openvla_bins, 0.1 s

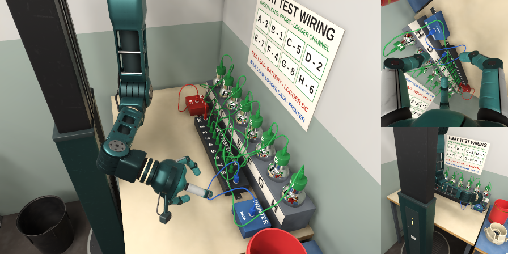R 17 162 746, 62 35 70, -69 -19 70, 67, tips 0 -42 150, 36 21 150, -36 21 150. Base. Camera 797, 1 -76 -65

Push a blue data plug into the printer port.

done
